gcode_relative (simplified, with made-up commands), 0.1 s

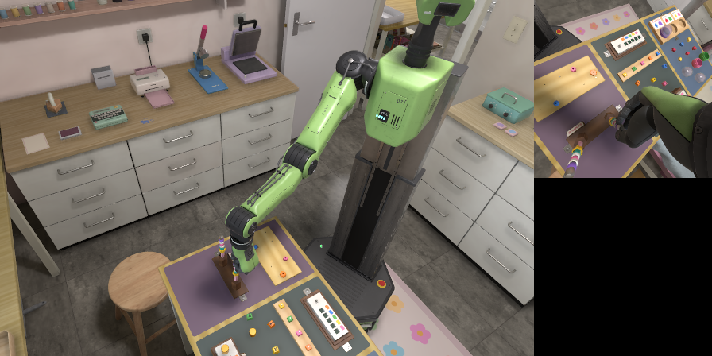R 624 -189 949, 3 -58 -82, 4 82 -58, 9, tips 15 36 123, 24 59 125, 6 60 124, -10 42 57. Base. Camera 1085 235 1925, -58 -42 -70, -62 79 5

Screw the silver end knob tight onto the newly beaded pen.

G91 G1 X0.4 Y-0.4 Z-0.1 A1.3 B-1.6 C-10.7 S0.0
M100 (index) 0.0 -1.1 -0.1
